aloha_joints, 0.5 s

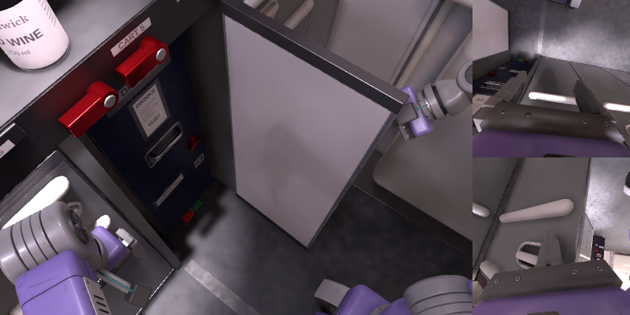R joints -38 -31 -73 113 4 57 -116, 313 -401 887, 57 51 -64, -81 46 -35, 0. L joints -20 30 -1 71 -18 86 21, 492 105 945, 0 0 -100, 0 100 0, 94. Torso joints 7. Camera 271 51 1541, 29 -35 -89, -80 -61 -3
[-0.351, 0.518, -0.024, 1.239, -0.319, 1.505, 0.370, 1.00, -0.670, -0.550, -1.280, 1.967, 0.078, 1.002, -2.017, 0.00, 0.007]

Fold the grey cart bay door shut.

[-0.351, 0.518, -0.024, 1.240, -0.319, 1.504, 0.370, 1.00, -0.632, -0.514, -1.116, 2.177, 0.153, 0.862, -1.901, 0.00, 0.007]
